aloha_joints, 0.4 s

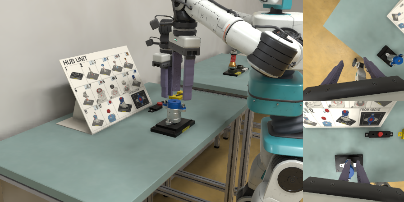R joints 106 2 -105 81 -71 80 -78, 445 41 127, -1 -2 -100, -46 -89 2, 22. L joints 122 80 -96 119 108 -109 -108, 337 369 238, 0 0 -100, 50 -86 1, 80. Torso joints 383. Base. Camera 182 1353 531, 23 -92 -31, -97 -25 2
[2.125, 1.396, -1.679, 2.080, 1.879, -1.898, -1.884, 0.63, 1.849, 0.040, -1.836, 1.409, -1.246, 1.397, -1.366, 0.17, 0.383, 0.000, 0.000, 0.000]

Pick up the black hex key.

[2.126, 1.395, -1.678, 2.079, 1.880, -1.899, -1.883, 0.63, 1.897, 0.282, -1.899, 1.663, -1.310, 1.485, -1.798, 0.17, 0.382, 0.000, 0.000, 0.000]
